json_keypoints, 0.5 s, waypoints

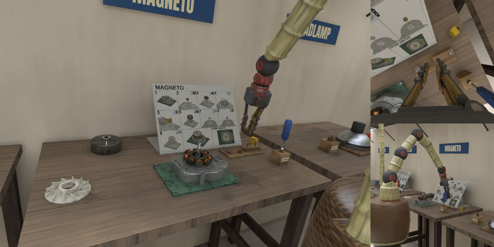R 606 156 121, 25 1 -97, -5 -100 -3, 20. Base. Camera -292 526 405, 95 -10 -30, -8 -99 10
{"arm": {"points": [576.1, 155.1, 237.0, 607.2, 176.5, 121.3, 605.0, 136.3, 120.3]}, "base": [0.0, 0.0, 0.000]}

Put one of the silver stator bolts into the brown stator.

{"arm": {"points": [619.8, 134.0, 218.5, 627.3, 153.8, 98.7, 621.8, 113.9, 98.5]}, "base": [0.1, -0.2, 0.000]}
